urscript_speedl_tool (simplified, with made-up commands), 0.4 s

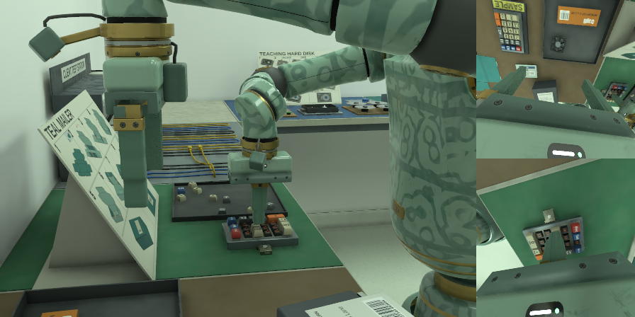R 37 350 845, -1 100 0, -99 -1 -15, 0. L -96 151 478, 0 100 0, -3 0 100, 110. Base. Camera 408, 0 27 96, 100 0 0

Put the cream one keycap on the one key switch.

right: speedl(in_tool([-0.030, 0.008, -0.020, 0.00, 0.00, 0.00]), a=5)
right: rq_move(197)
left: speedl(in_tool([0.000, 0.000, 0.000, 0.00, 0.00, 0.00]), a=5)
left: rq_move(0)
set_base([0.000, 0.000, 0.000])
